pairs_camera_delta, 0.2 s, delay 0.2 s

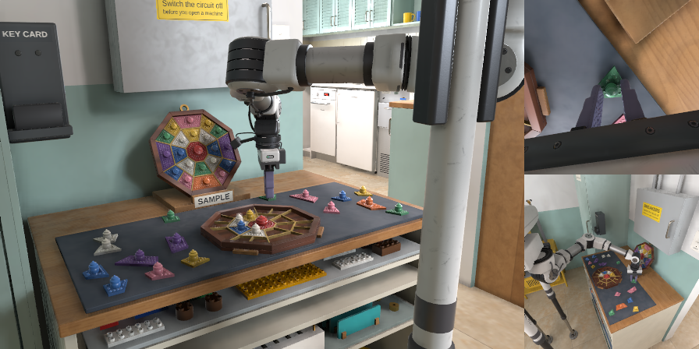R 19 45 1195, 3 97 25, -8 -25 97, 25. Base. Camera 365, -3 -97 -24

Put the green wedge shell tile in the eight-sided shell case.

position x=+0 y=-1 z=+0 grip=-25
